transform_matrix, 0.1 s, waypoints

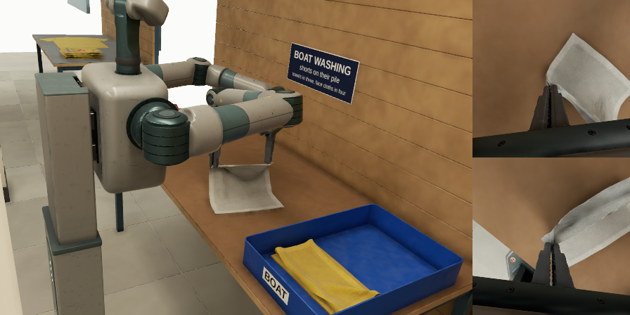R 433 212 945, 0 0 -100, 58 -81 0, 5. L 656 176 945, 0 0 -100, -81 -58 0, 2. Base. Camera -241 -1088 1611, 47 79 -40, 87 -48 8
right matrix: 0.811 0.584 0.001 0.433 0.584 -0.811 0.001 0.212 0.001 0.000 -1.000 0.945; gripper: 0.005
left matrix: 0.582 -0.813 -0.001 0.656 -0.813 -0.582 0.000 0.176 -0.001 0.001 -1.000 0.945; gripper: 0.002
base: 0.000 0.000 0.000

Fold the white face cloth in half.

right matrix: 0.805 0.593 0.002 0.431 0.593 -0.805 0.004 0.194 0.004 -0.002 -1.000 0.933; gripper: 0.003
left matrix: 0.591 -0.806 0.000 0.653 -0.806 -0.591 0.001 0.158 0.000 -0.001 -1.000 0.933
